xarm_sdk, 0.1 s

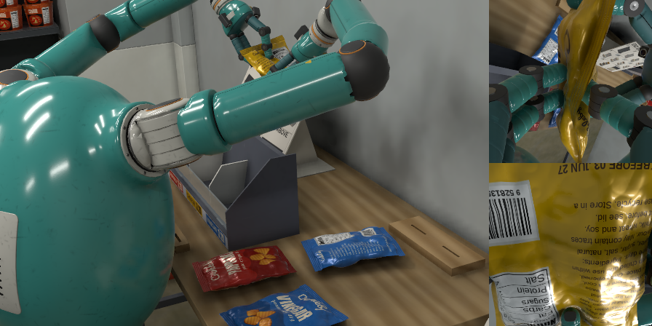R 467 -155 295, 7 70 -71, -100 5 -4, 104, tips 0 -65 145, 12 56 147, -12 57 147. L 471 -101 342, -3 -70 -72, -6 -72 70, 4, tips 0 12 145, 12 -10 146, -12 -10 146. Base. Camera -705 -1018 672, 71 60 -36, 63 -78 -7
right.set_servo_cartesian([467.5, -155.0, 295.5, -176.4, 44.9, -90.2])
right.set_gripper_position(701)
right.move_thumb(0.0, -64.6, 145.0)
right.move_index(11.5, 55.9, 146.8)
right.move_middle(-11.5, 57.0, 146.6)
left.set_servo_cartesian([471.4, -100.7, 341.7, 135.9, -1.4, -3.5])
left.set_gripper_position(30)
left.move_thumb(0.0, 11.6, 144.7)
left.move_index(11.5, -10.1, 146.0)
left.move_middle(-11.5, -10.0, 145.8)
base.move(0.0, 0.0, 0.0)

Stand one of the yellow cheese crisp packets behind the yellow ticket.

right.set_servo_cartesian([463.5, -186.0, 321.4, -176.0, 43.8, -90.4])
right.set_gripper_position(850)
right.move_thumb(0.0, -85.6, 139.0)
right.move_index(11.5, 84.9, 139.8)
right.move_middle(-11.5, 85.0, 139.6)
left.set_servo_cartesian([468.4, -95.8, 342.6, 136.7, 0.0, -2.0])
left.set_gripper_position(0)
left.move_thumb(0.0, 0.0, 139.3)
left.move_index(11.5, -1.4, 142.6)
left.move_middle(-11.5, -1.0, 141.9)
